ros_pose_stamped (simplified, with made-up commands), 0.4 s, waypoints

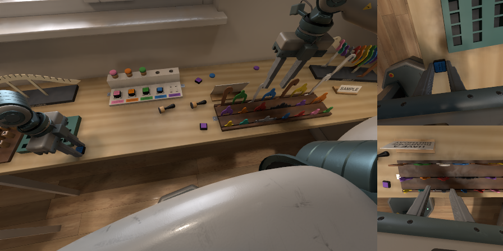R 383 -460 186, 0 0 -100, -34 -94 0, 50. L 475 304 15, 0 0 -100, 97 -23 0, 31. Base. Camera 118 -25 548, 49 -19 -85, -35 -94 0
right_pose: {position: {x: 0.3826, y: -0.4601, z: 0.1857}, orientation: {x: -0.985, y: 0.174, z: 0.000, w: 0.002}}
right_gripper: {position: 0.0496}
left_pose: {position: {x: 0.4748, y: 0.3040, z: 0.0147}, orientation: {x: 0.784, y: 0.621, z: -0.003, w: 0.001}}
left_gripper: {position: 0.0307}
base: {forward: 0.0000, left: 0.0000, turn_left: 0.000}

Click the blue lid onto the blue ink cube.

right_pose: {position: {x: 0.3824, y: -0.4597, z: 0.1860}, orientation: {x: -0.985, y: 0.174, z: 0.000, w: 0.002}}
left_pose: {position: {x: 0.4953, y: 0.2644, z: 0.0512}, orientation: {x: 0.784, y: 0.621, z: -0.003, w: 0.001}}
left_gripper: {position: 0.0227}
